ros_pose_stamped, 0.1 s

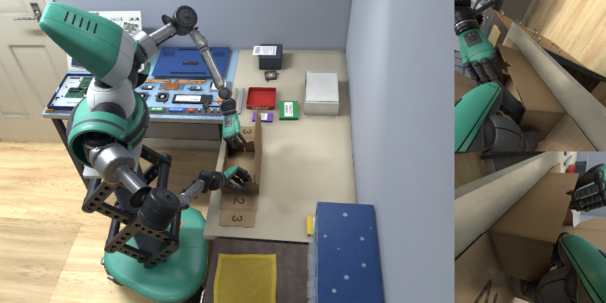R 448 -96 832, 71 -8 -69, 4 100 -7, 0, tips 14 41 124, 19 54 126, 4 52 125, -13 50 121, -28 49 109. L 421 120 839, 36 -9 -93, 22 97 -1, 0, tips 14 -40 124, 17 -52 125, 4 -52 124, -14 -50 123, -28 -49 109. Base. Camera 505 -1159 2170, -7 68 -73, 100 1 -9
right_pose: {position: {x: 0.4482, y: -0.0961, z: 0.8323}, orientation: {x: 0.004, y: 0.920, z: -0.042, w: 0.388}}
right_gripper: {position: 0.0000}
right_thumb: {thumb_x: 0.0138, thumb_y: 0.0409, thumb_z: 0.1235}
right_index: {index_x: 0.0189, index_y: 0.0537, index_z: 0.1258}
right_middle: {middle_x: 0.0042, middle_y: 0.0521, middle_z: 0.1251}
right_ring: {ring_x: -0.0129, ring_y: 0.0502, ring_z: 0.1209}
right_little: {little_x: -0.0280, little_y: 0.0495, little_z: 0.1087}
left_pose: {position: {x: 0.4207, y: 0.1196, z: 0.8387}, orientation: {x: 0.110, y: 0.976, z: -0.025, w: 0.187}}
left_gripper: {position: 0.0000}
left_thumb: {thumb_x: 0.0136, thumb_y: -0.0395, thumb_z: 0.1244}
left_index: {index_x: 0.0168, index_y: -0.0517, index_z: 0.1254}
left_middle: {middle_x: 0.0041, middle_y: -0.0518, middle_z: 0.1242}
left_ring: {ring_x: -0.0135, ring_y: -0.0501, ring_z: 0.1227}
left_little: {little_x: -0.0280, little_y: -0.0491, little_z: 0.1088}
base: {forward: 0.0000, left: 0.0000, turn_left: 0.000}

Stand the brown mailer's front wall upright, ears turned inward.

right_pose: {position: {x: 0.4469, y: -0.0983, z: 0.8263}, orientation: {x: 0.006, y: 0.905, z: -0.046, w: 0.423}}
right_thumb: {thumb_x: 0.0182, thumb_y: 0.0668, thumb_z: 0.1116}
right_index: {index_x: 0.0191, index_y: 0.0327, index_z: 0.1163}
right_middle: {middle_x: 0.0043, middle_y: 0.0468, middle_z: 0.1225}
right_ring: {ring_x: -0.0125, ring_y: 0.0488, ring_z: 0.1201}
left_pose: {position: {x: 0.4214, y: 0.1196, z: 0.8349}, orientation: {x: 0.108, y: 0.976, z: -0.026, w: 0.187}}
left_thumb: {thumb_x: 0.0196, thumb_y: -0.0700, thumb_z: 0.1094}
left_index: {index_x: 0.0197, index_y: -0.0337, index_z: 0.1174}
left_middle: {middle_x: 0.0045, middle_y: -0.0476, middle_z: 0.1218}
left_ring: {ring_x: -0.0118, ring_y: -0.0436, ring_z: 0.1198}
left_little: {little_x: -0.0277, little_y: -0.0498, little_z: 0.1087}
